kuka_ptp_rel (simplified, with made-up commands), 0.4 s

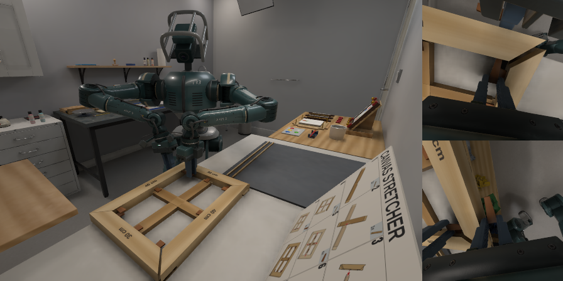R joints 92 26 -108 114 76 -59 121, 392 -6 21, 14 25 -96, -46 -84 -29, 18. L joints 82 31 -91 101 83 -86 -47, 442 94 31, 0 -1 -100, -89 46 0, 18. Torso joints 306. Base. Camera 1107 255 422, -93 -12 -35, -12 99 0

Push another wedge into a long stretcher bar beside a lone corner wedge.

R: PTP_REL {A1 -0.13, A2 -0.57, A3 0.18, A4 -0.28, A5 -0.80, A6 0.14, A7 0.59}
R: GRIP(0.0)
L: PTP_REL {A1 0.03, A2 -0.39, A3 0.28, A4 -0.07, A5 0.58, A6 -0.31, A7 -0.05}
L: GRIP(0.0)
